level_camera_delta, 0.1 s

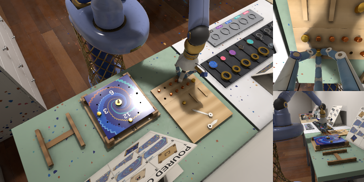R 223 686 483, 1 100 0, -100 1 -9, 14, tips 0 -15 146, 13 8 146, -13 7 146. Base. Camera 715, 1 86 50, 100 -1 0

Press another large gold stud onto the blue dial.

R499498499500500500486t500505498i493496497m508495496
